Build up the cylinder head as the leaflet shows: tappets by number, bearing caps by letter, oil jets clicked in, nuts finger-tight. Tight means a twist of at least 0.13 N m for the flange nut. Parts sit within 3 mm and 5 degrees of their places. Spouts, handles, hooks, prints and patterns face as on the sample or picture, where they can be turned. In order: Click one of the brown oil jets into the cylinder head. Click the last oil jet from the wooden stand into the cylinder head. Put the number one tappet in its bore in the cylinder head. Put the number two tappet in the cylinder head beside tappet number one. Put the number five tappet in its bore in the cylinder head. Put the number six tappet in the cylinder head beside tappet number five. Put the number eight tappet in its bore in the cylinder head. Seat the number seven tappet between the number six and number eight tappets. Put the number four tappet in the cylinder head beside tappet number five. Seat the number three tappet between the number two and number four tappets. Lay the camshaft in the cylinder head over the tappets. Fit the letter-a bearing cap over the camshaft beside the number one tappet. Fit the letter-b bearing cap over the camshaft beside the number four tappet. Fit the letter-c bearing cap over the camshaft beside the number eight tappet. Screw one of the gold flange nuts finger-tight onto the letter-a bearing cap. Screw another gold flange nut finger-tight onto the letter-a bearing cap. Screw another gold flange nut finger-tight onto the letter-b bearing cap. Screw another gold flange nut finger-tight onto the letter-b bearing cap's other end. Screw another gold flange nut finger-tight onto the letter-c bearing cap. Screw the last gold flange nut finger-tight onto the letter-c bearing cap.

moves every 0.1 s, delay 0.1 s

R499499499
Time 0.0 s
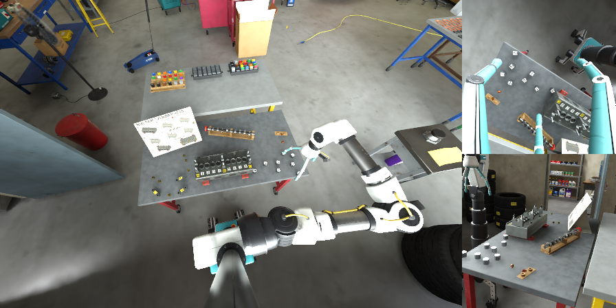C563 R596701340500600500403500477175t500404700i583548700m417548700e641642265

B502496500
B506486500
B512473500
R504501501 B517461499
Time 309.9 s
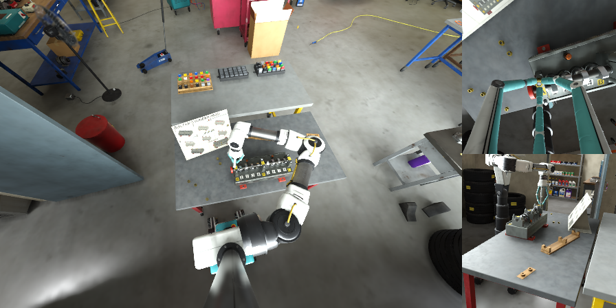C563 R508738357500600500573500432012t500488699i510506699m490508699e595659339

R498499498500575500500
R498499498500575500500
R498499499500575500500i480491492e502502499
R498499499500574500500
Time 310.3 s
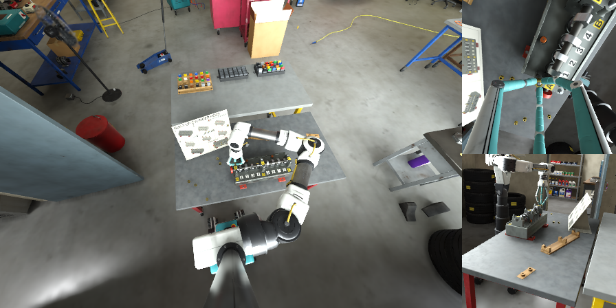C563 R508738357500600500497500400012t500488699i510506699m490508699e595660339

R498499499500574500500
R498499499500575500500
R498499499500575500500e501501499
R498499499500571500500
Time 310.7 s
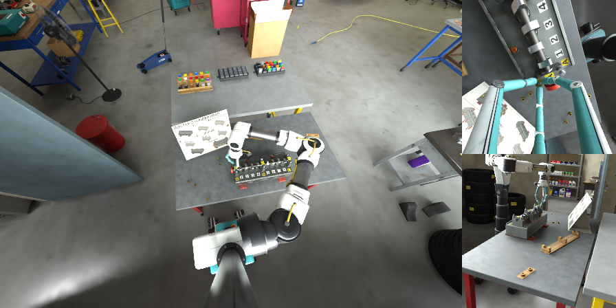C563 R508738357500600500423500436012t500488699i510506699m490507699e595660339

R498499499500551500500
R498499499500528500500
R499499499500511500500
Rt500515495i480491492m518489493
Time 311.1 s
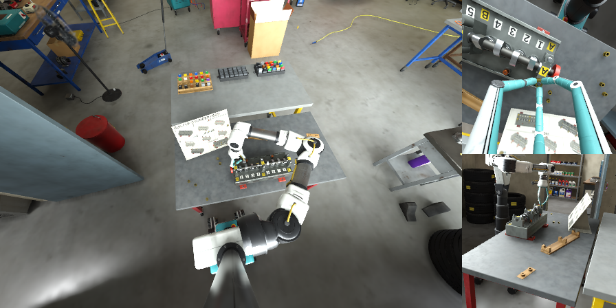C563 R508738357500600500400500495012t500488699i510506699m489507699e594661340

hold
hold
R498499499500499500500t500507497i490495496m509494496
R498499499500497500500t500499500i500499500m500499500
R498499499500494500500i501500500m499500500
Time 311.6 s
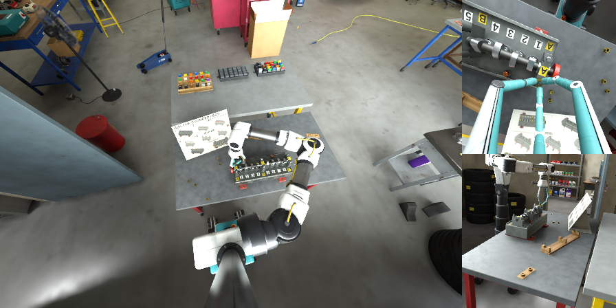C563 R508738357500600500400500498012t500488699i510506699m489508699e594661340

R499499499500488500500t500499500i501501500m499501500
R499500499500469500500t500499500i501502500m498502500
R499500499500448500500t500498500i502502500m498502500
R499499499501433500500t500498500
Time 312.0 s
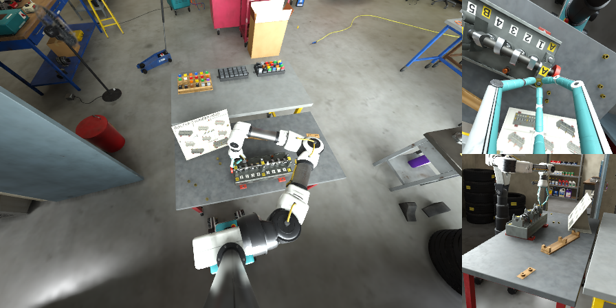C563 R508738357500600499401500484017t500485699i512507700m487508699e594661340

R499499499501427500500t500498500i502501500e502495499
R500498499500425500500
R500498499500424500500t500501500
R499499499500423500500t500501500i502501500m499500500
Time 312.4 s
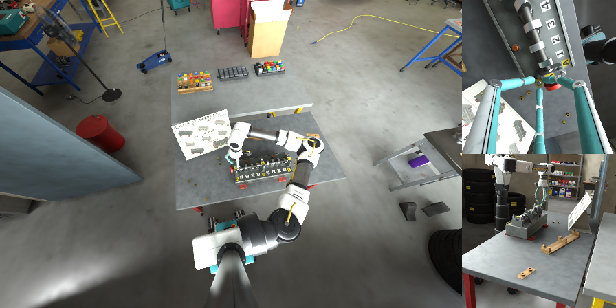C563 R508738357500600500442500419021t500482699i514509700m486510699e594660340

R499499499500423500500t500499500
R499499499500423500500m498500500e502498499
R499498499500424500500i501500500
R499498499500424500500
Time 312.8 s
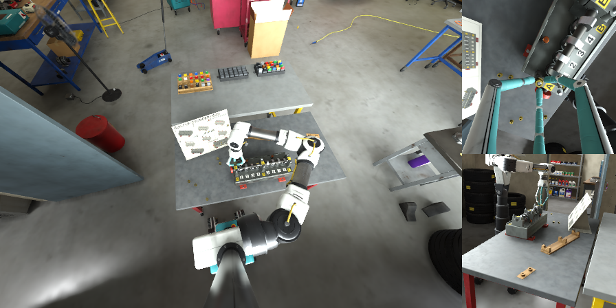C563 R508738357500600499525499403024t500482699i516510700m485510700e594659340

R499499498500424500500
R499499498500424500500e503495499
R499499498500423501500
R499498499500423501500
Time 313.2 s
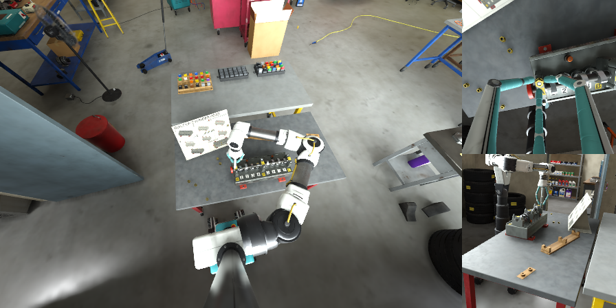C563 R508738357501600500590499456025t500482699i516510700m484510700e594659340

R500498499500423500500
R500499499500424500500
R499499499500424500500
R499499498500424500500e502496499
